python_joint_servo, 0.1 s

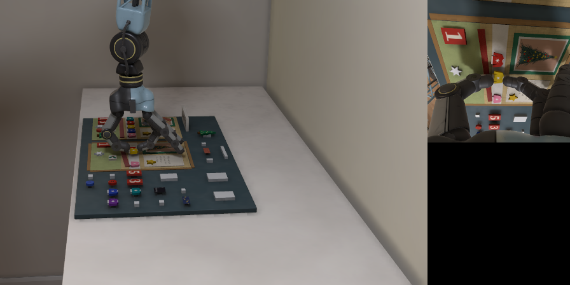R joints -17 77 6 109 45 -9 -19, 528 190 879, 3 0 -100, 99 -13 3, 17, tips 0 -22 158, 30 121 160, 0 18 160, -30 118 163. Torso joints 902. Camera 249 -1532 1542, 26 90 -34, 96 -27 3
arm.servo_j([-0.291, 1.335, 0.103, 1.897, 0.781, -0.159, -0.333])
arm.gripper.move(0.017)
arm.move_thumb(0.000, -0.022, 0.158)
arm.move_index(0.030, 0.121, 0.160)
arm.move_middle(0.000, 0.018, 0.160)
arm.move_ring(-0.030, 0.118, 0.163)
torso.move(0.902)

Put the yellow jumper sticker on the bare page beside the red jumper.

arm.servo_j([-0.286, 1.348, 0.106, 1.888, 0.776, -0.163, -0.334])
arm.gripper.move(0.014)
arm.move_thumb(0.000, -0.021, 0.157)
arm.move_middle(0.000, 0.016, 0.159)
arm.move_ring(-0.030, 0.118, 0.162)
